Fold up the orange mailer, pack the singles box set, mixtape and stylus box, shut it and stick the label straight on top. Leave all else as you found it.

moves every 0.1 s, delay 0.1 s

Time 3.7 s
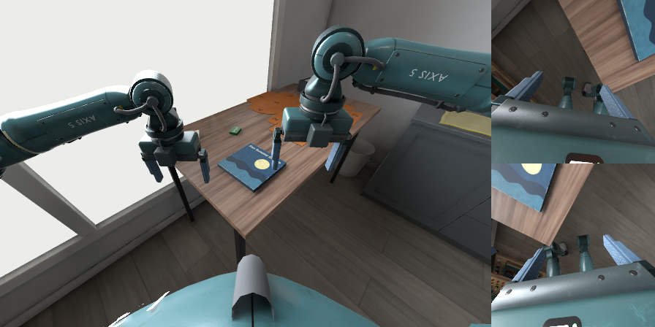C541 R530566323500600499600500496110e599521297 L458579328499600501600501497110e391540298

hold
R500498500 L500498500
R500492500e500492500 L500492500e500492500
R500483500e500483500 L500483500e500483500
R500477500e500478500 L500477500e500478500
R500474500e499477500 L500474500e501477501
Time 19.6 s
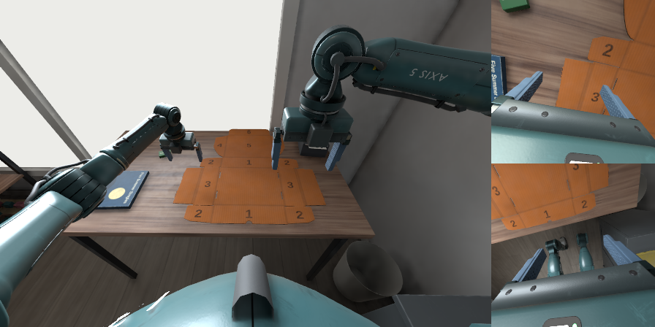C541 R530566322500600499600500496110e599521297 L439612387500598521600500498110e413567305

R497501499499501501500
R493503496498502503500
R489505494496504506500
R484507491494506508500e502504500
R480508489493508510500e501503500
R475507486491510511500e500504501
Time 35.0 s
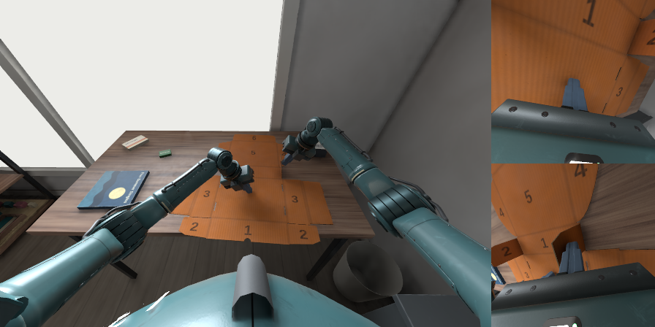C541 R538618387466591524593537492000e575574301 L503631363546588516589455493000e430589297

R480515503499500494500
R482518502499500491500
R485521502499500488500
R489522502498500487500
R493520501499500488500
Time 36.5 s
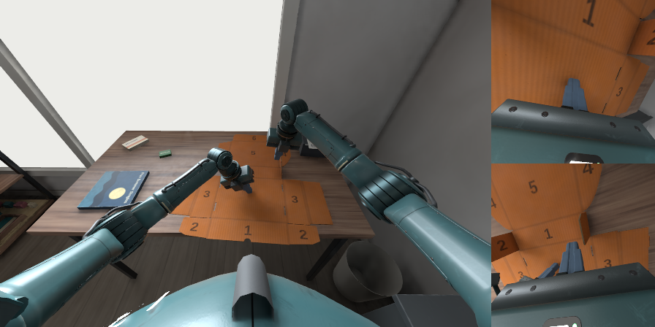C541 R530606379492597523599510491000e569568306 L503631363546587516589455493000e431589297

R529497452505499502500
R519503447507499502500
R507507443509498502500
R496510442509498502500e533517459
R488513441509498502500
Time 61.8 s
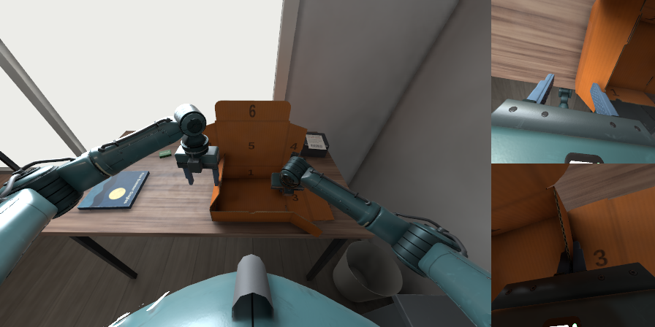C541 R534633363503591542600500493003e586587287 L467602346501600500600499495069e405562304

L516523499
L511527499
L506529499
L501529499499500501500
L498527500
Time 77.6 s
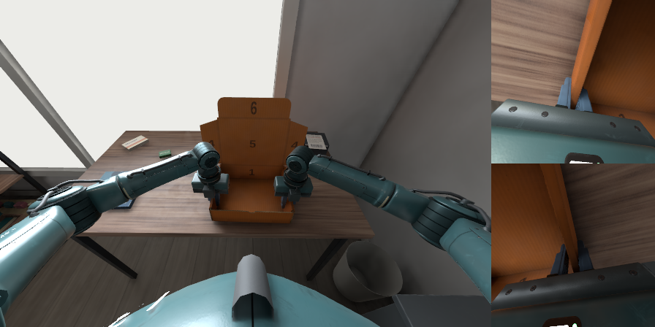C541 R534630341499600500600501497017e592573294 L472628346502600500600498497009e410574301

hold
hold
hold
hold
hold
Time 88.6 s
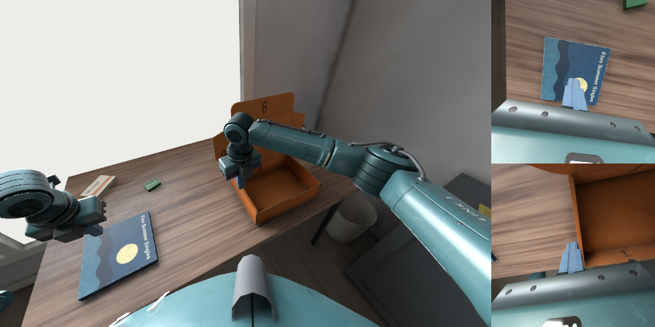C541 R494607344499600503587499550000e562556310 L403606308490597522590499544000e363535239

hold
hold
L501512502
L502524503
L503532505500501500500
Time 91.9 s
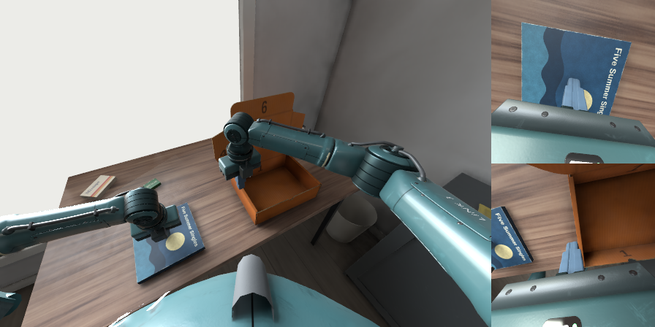C541 R494607344499600504587499550000e562556310 L437629319490597522590500544000e377565275

R463500485 L501487498498500498500
R453503480 L481480488495498497500
R451510479 L465480478492497496500
R459524482500501501500 L456487473490497495500
R472534488 L456495472490497495500
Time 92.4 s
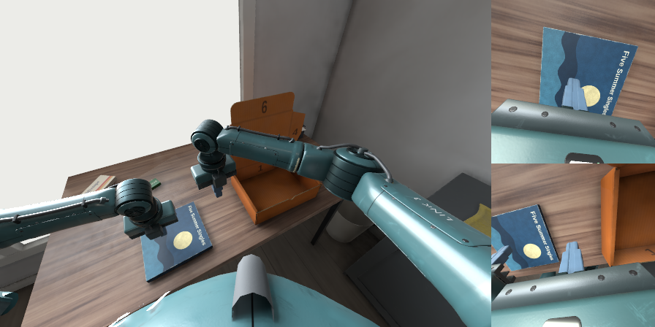C541 R474608335499600503587499550000e545557310 L435622314493599515589500546000e373559271

R486531494 L466499478493497496500
R495522498e495508496 L477500485495498498500
R500511500e500502499 L489500493
L496500498
R500501500 L499500500500500500500
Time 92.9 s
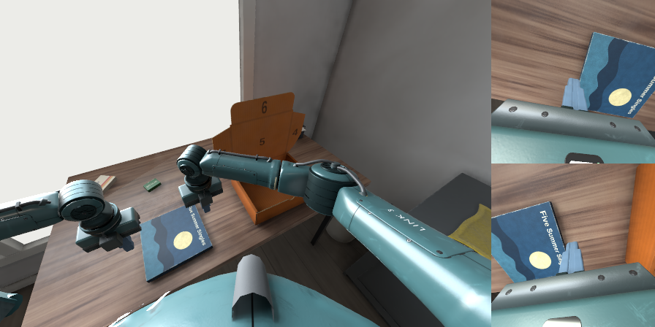C541 R466622332498600503587500549000e538563307 L419621305498600503587500549000e365548255

L500500500
R500502499 L500502500
R499510497 L500510499
R498519495 L500519499
R498525495 L501525499
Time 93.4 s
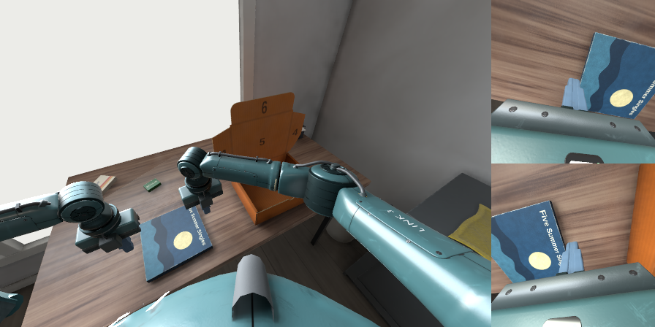C541 R466624332498600503587500549000e538564306 L418623304498600503587500549000e365548254

R498525495 L502524500
R494517495 L505517501
R491507496 L508507504
R489501496 L510502504
R489498495 L510499505
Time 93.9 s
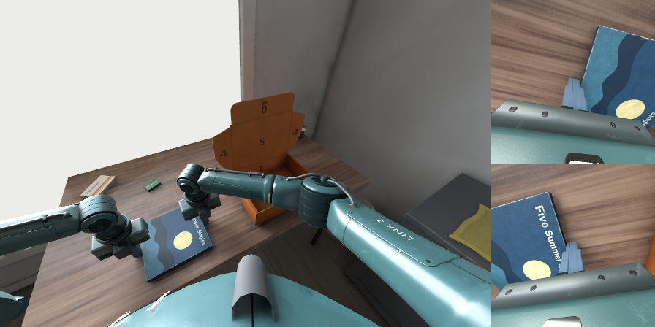C541 R463634329498600503587500549000e534569303 L421633305498600503587500549000e367553258

R488495494 L511495505
R488488494 L511489505
R490472493 L511473506
R493459494e505482509 L513460508
R501455498e512480511 L520455512
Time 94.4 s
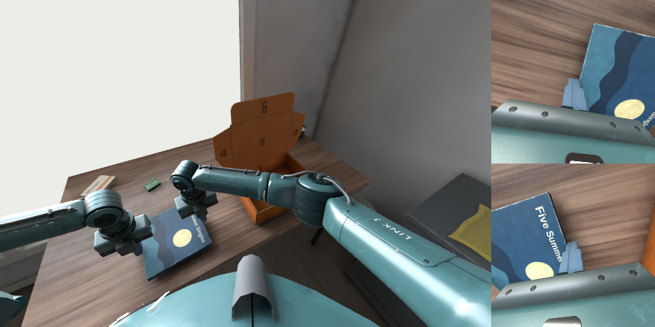C541 R463631329501600504588497548000e533567304 L422630305496600501587503550000e367554259

R509457502e518482511 L528458517502502496500
R519466507498500504500e526487510 L538467522e514507534
R527476510e531492508 L545477526502502497500e522512545
R531487513498500504500e534497505 L550487528502503497500
R533494514498500503500e534499502 L552493529
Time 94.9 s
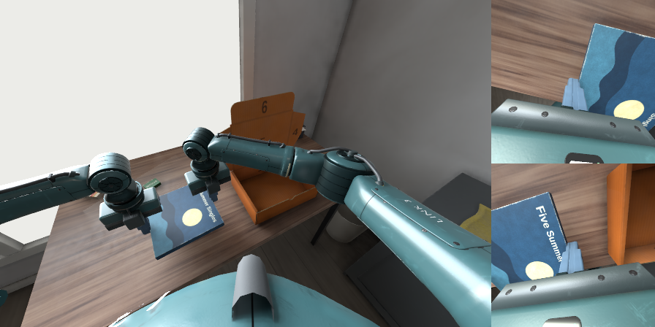C541 R475610336501600505588497547000e546558310 L434609312495600501587504549000e373555272

R534498515498500503500e533500500 L552497529503502496500
R534498515498500504500e532500499 L553498530503502497500
R534498515498500504500 L553498529503502497500
R534498515498500503500 L553497529503503496500
R534499516 L552497528
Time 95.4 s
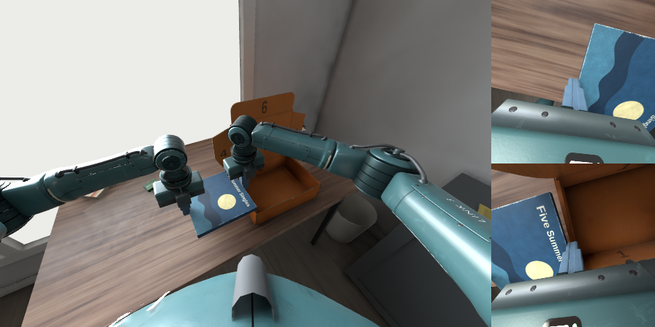C541 R500609347501600505590497544000e565557310 L458609325495600501588504546000e392562294

R534499517498500503500 L553498529503502496500
R534499516 L553497529
R534499517 L553497528503502497500
R533499517 L553497527
R533499518e515494496 L552497527e548492515
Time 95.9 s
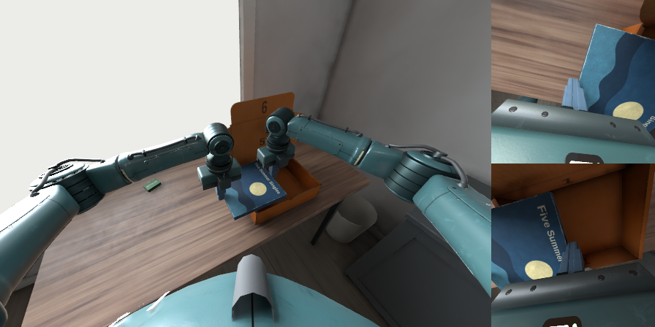C541 R522610358502600504591497542000e579556307 L480609337496600500590504544000e416564308

R534499518 L552497527
R530499516 L549497525
R520499512 L540496520
R510498507 L529496514
R498498501 L519496508
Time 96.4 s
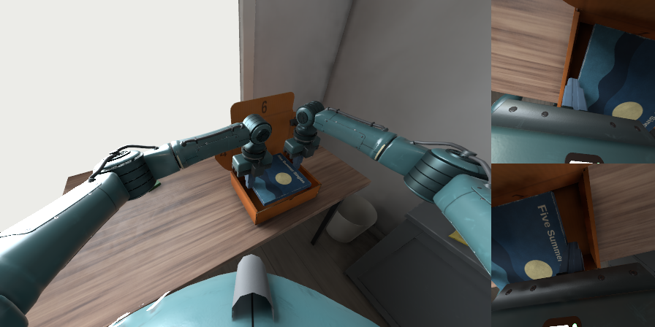C541 R546610370501600504591497542000e585554305 L503609350495600500590504543000e440560313

hold
R488499496 L509496503
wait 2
L509496503
hold
R486500497 L508498504503500497500
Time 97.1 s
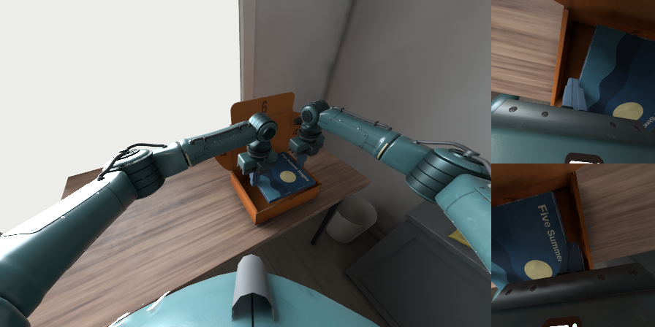C541 R549610372502600505591497542000e586554305 L506609351495600501590504544000e444560313

R485502499 L507500505
R483507501498497503500 L506505507503499496500
R484513501498496503500 L505510507
R485523499 L507519506502499497500
R486530497 L508527504
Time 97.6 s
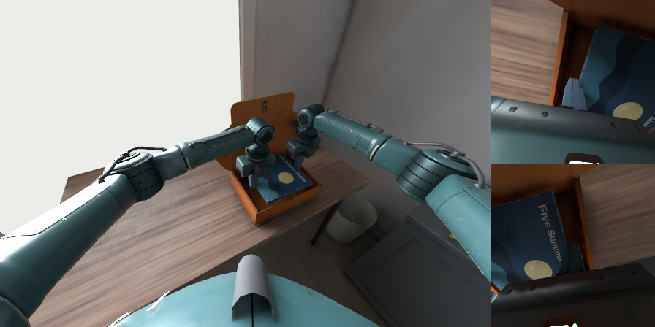C541 R547613374501600505590497544000e582555306 L505613353496600501589503545000e443561313

R487533496 L509531502
R487532495 L509529502
R488526495 L508522503
R489519496 L507515502e502504498
R491510498 L505507500
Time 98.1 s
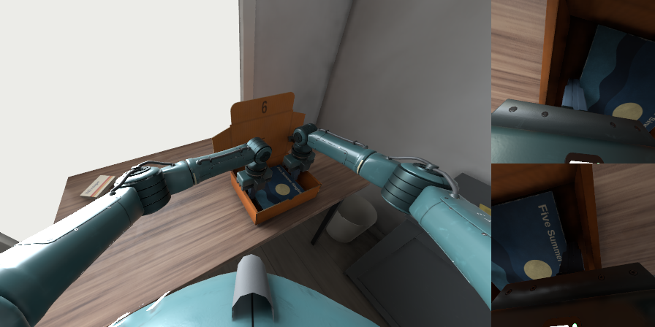C541 R547630374501600504590497544000e578562305 L505630353496600501589503546000e446569310

R496503500 L501500499
R502497502 L497496498502501497500
R506490504499500502500 L493490498501501498500
R506475504499501501500 L493476500500501499500
R502464501500502500500e511481503 L497464502500501500500
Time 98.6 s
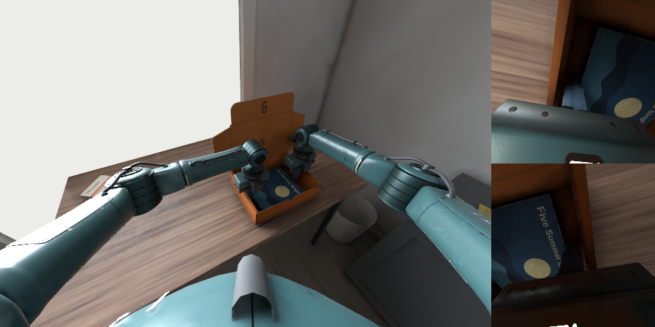C541 R548629376499600503589500545000e577563305 L503628352498600503589500545000e441569310

R499462499 L500462503
R498468499 L501468502
R499481500 L501482501
hold
L500500500
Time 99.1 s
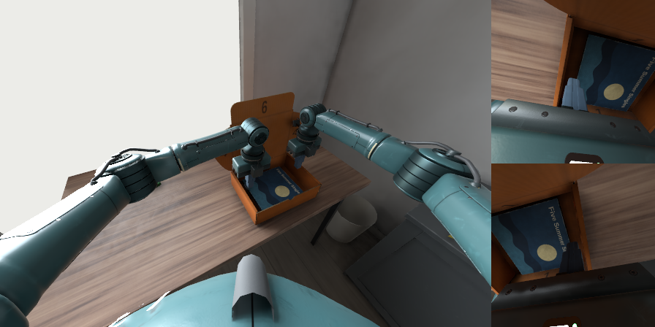C541 R548614376499600504590499544000e581555306 L503613353498600503590500544000e439562312

L500500500500501500500
hold
hold
R505491501 L494491498500500500540
R514481502 L486482495500500500540
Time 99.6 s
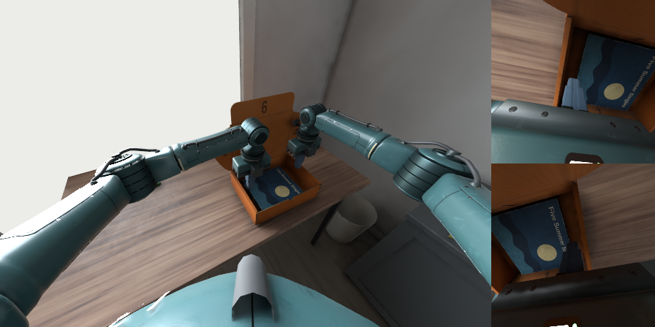C541 R548614376499600503590500544000e581555306 L503613353498600503590500543000e439562312

R530477504 L471482489500500500540e466493499
R544481506 L456487483501501500540
R548486507 L448493479503502501540
R543491506 L445498478505505501540
R528497503 L444500482506506501540
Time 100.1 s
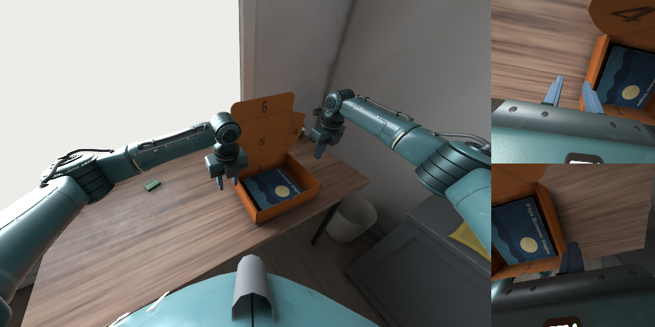C541 R568603379499600504590500544000e588550305 L482605345498600508591499541041e419560310

R512499501 L443501486507507501540
R503500501500500500500 L441501494508507502540e447492467
L442501501507507502533e453489466
L443501509507507501500e458489464
L444501514508507501500e464489464
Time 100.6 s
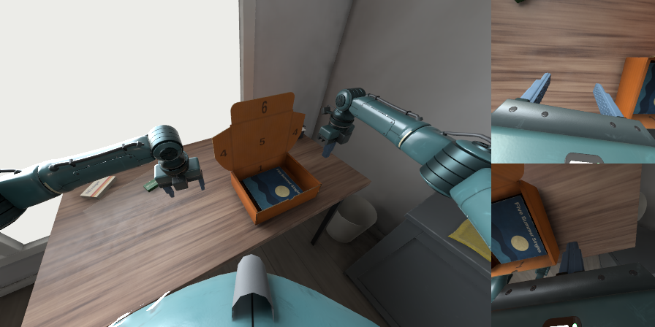C541 R573603379498600503590500544000e589549304 L450605342498597523596496528086e389558293

L444500516508507501500
L444501516508507501500
L443501517508507502500
L443500517508507502500
L445500517508507501500
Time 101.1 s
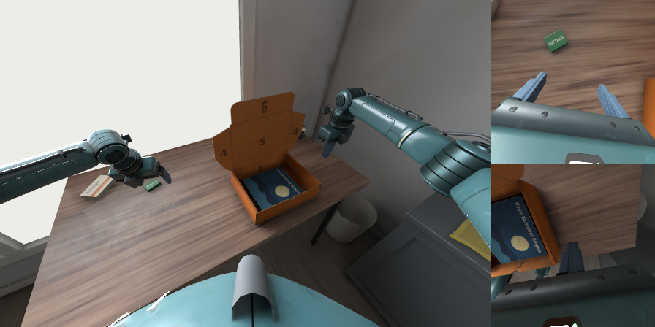C541 R573603379498600503590500544000e589549304 L422605350499593537599495516097e373552274

L445501517508507501500
L444500517508507501500
L444500516508508501500
L444500516509508501500
L446501516509507501500
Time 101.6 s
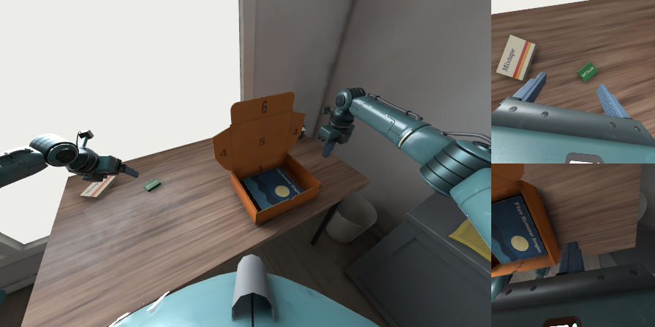C541 R573603379498600503590500544000e589549304 L388605361504585552600496500097e367548261

L444501517509507502500
L446504517508507502500
L452513515506506501500e505508513
L460524512504504501500
R500500500 L474529508
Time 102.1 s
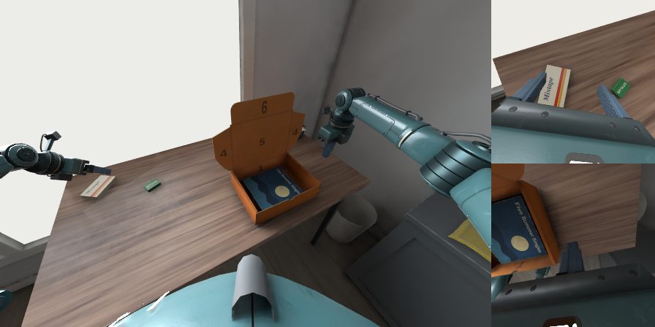C541 R573603379498600503590500544000e589549304 L359610370508577563599499488097e367550261

L489529503
L498518502
L500506500500501500500
hold
L500500500
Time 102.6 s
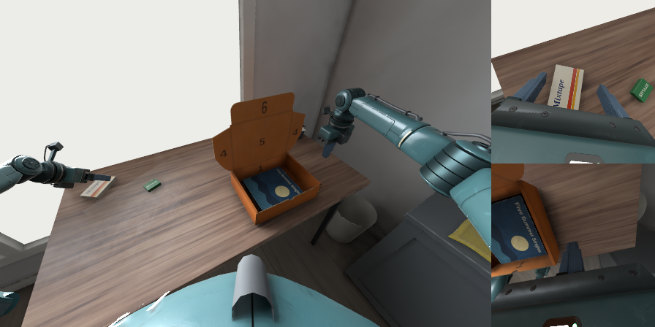C541 R573603379499600503590500544000e589549304 L354619371509577564599500487097e370556267

hold
L500502500
L497509499
L494518499
L495525499
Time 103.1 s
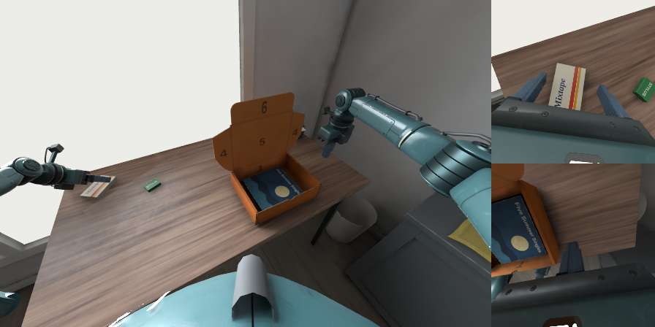C541 R573603379499600503590500544000e589549304 L353622371508577564599500487097e371557267

L496527499500499500500
L498518499
L499507500
hold
hold
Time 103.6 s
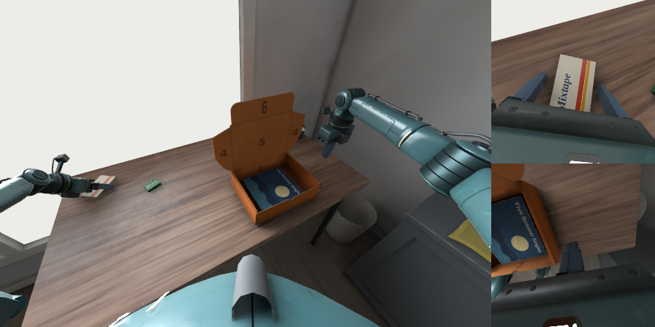C541 R573603379499600503590500544000e589549304 L351631371508577564599500488097e374563270

L501500500500500500495
hold
L500500499500500500495
L499500500500500500495
hold
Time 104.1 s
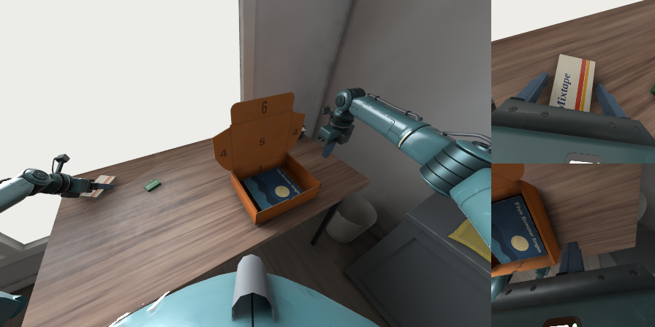C541 R573603379499600503590500544000e589549304 L351631370508577564599500488087e374563270

L500500500500500500495
hold
L500500500500500500495
hold
L500500500500500500495
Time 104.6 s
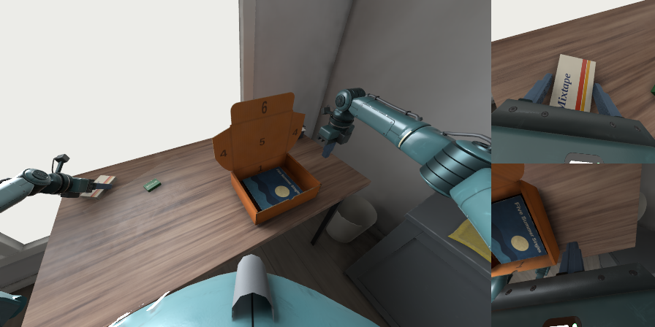C541 R573603379499600503590500544000e589549304 L351631371508577564599500488077e374563270

hold
L500500500500500500495
hold
L500500500500500500495
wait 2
L500499500
L500490500
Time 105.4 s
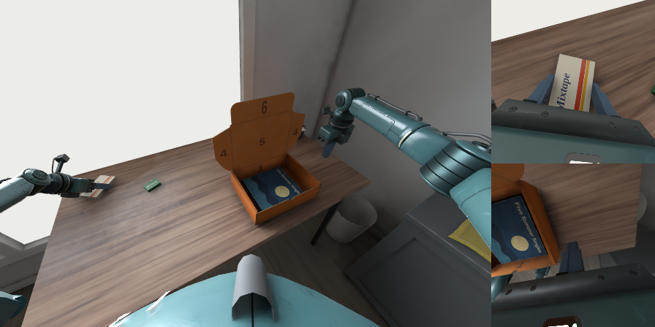C541 R573603379499600503590500544000e589549304 L351631371508577564599500488068e374563270

L500478500
L501461499
L506450499
L517452494500499500500
L530462490500498500500
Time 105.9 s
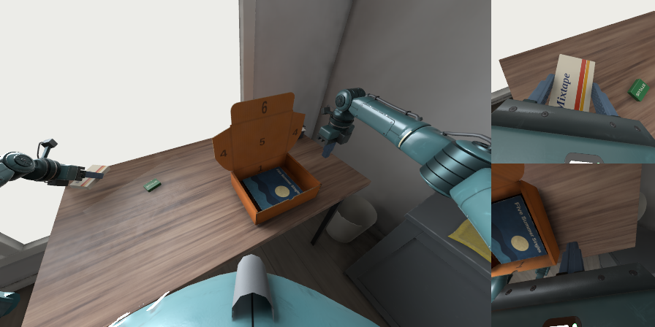C541 R573603379499600503590500544000e589549304 L353613370508576564599500488068e369555265

L543477486500496500500
L551490484500495500500
L555497483500495500500
L555500482500494500500
L556500483500494500500
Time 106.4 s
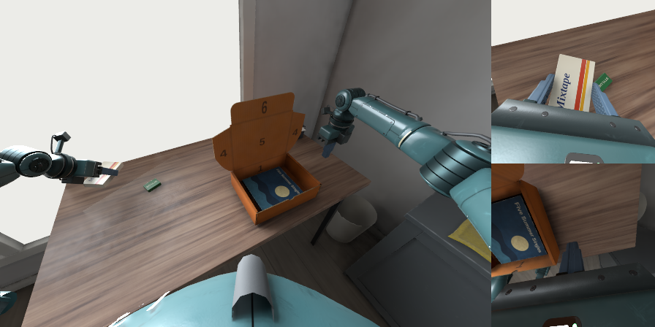C541 R573603379499600503590500544000e589549304 L379604361502577564600501496068e365545254

L557500483500494500500
L556500483500494500500e502504510
L555499483501495500500
L556498483501495500500
L555500483500494499500
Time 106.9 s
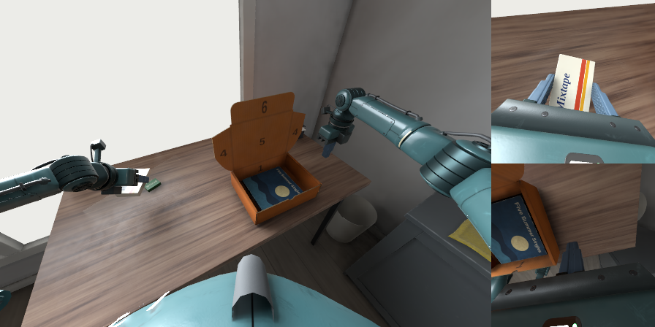C541 R573603379499600503590500544000e589549304 L410604351496576564600501506068e365547257

L555500483500494500500
L556500483500495500500
L556499483500495500500e526525540
L556499483500494500500e534526544
L557499486500494500500e543528545
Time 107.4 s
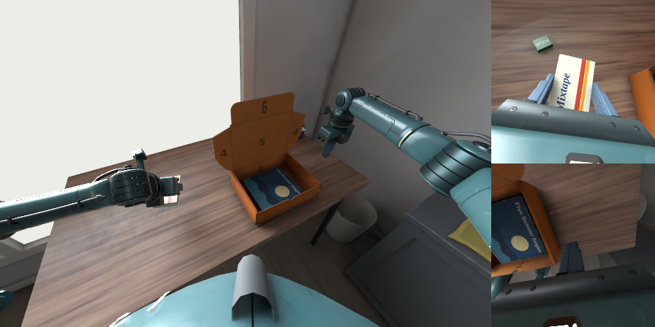C541 R573603379499600503590500544000e589549304 L438604342490577564599500516068e375559275

L556500490500495501500e550527543
L556500500500495501500e556522541
L555500510501495500500e560516536
L555500519500495500500e561511531
L552500525500495500500e559505525
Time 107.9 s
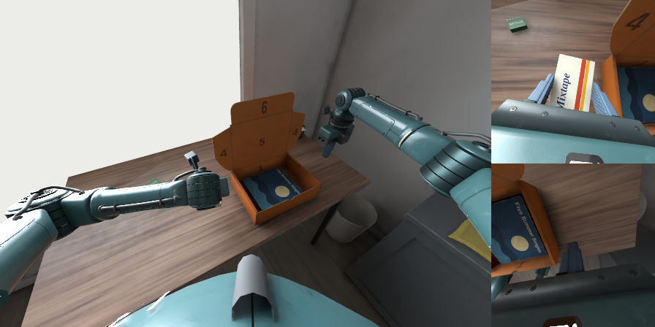C541 R573603379499600503590500544000e589549304 L472604341482577562596500527068e404572298

L551499529501495500500e558500520
L551500529501495499500e557496516
L552501530501495499500
L550504530500496500500
L543515526500496500500
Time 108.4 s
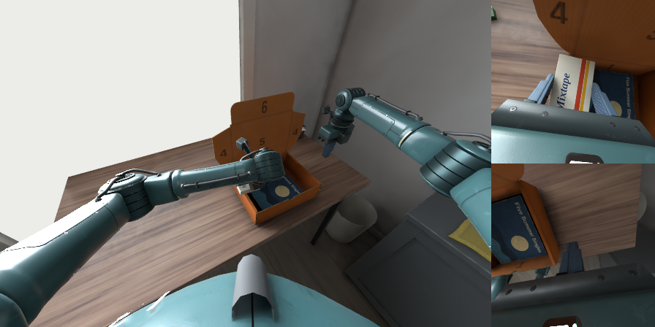C541 R573603379499600503590500544000e589549304 L500604356475577559593500538068e437572308

L536528521501496499500
L523538514501497499500
L510542507
L503535502e507509493
L500524501
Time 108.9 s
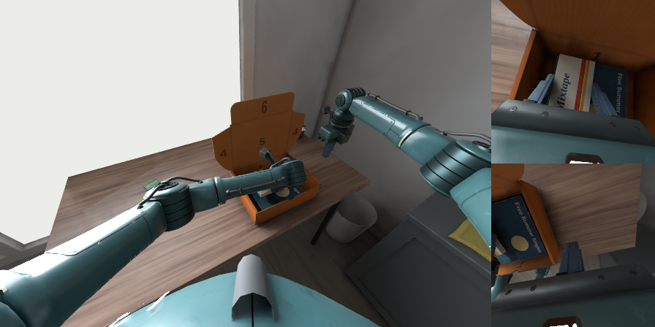C541 R573603379499600503590500544000e589549304 L514622364472577558590500544068e459574305

L500512500500500499500
L499506500
hold
L499501500
hold
L500501500500500501500
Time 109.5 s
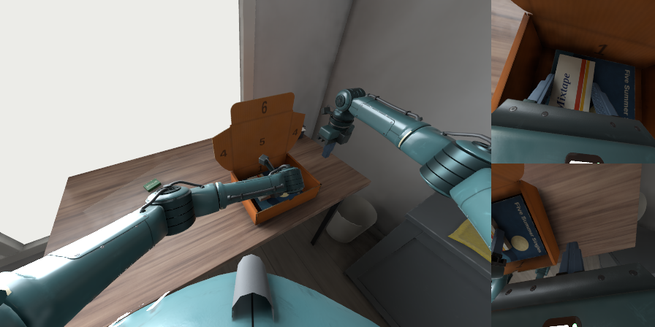C541 R573603379499600503590500544000e589549304 L514626364473577558590499543068e460576303

hold
hold
L500501500500500500514
hold
hold
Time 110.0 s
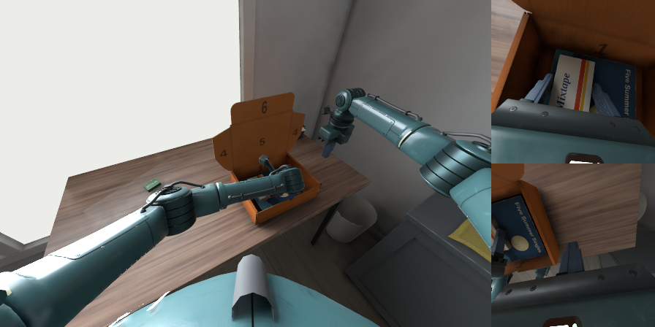C541 R573603379499600503590500544000e589549304 L514627364473577558590500544079e460576303

hold
L500498500
L500490500
L499479500
L497466499
